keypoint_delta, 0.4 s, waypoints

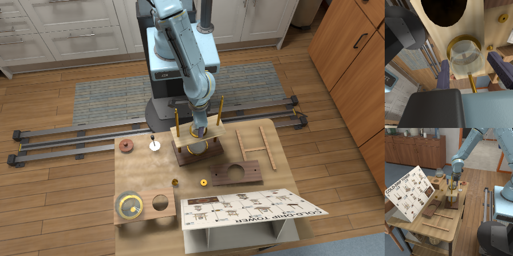R 23 823 516, -1 100 -1, 15 -1 -99, 66. Base. Camera 1742, 0 87 50, 100 0 0

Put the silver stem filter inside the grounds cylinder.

R488461533519504443489492505
